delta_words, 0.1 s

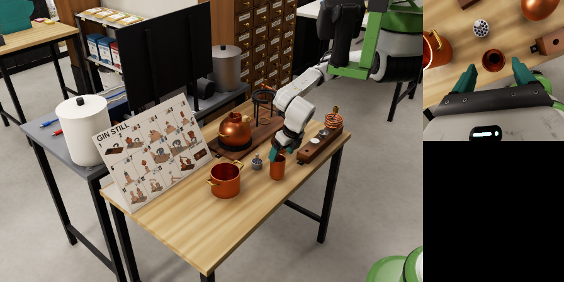R 224 802 1087, -18 94 27, 83 0 56, 77. Base. Camera 921, -2 56 83, 100 4 0

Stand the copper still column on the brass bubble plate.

R left 4 down 21 away 6 tipnear 1 close 4
